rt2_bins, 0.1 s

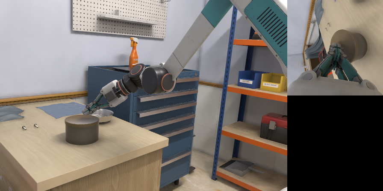R 836 42 124, 64 48 -59, -48 -36 -80, 0. Camera 17 552 390, 70 -69 -20, -69 -72 6

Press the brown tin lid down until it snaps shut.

0 132 131 125 123 136 124 255
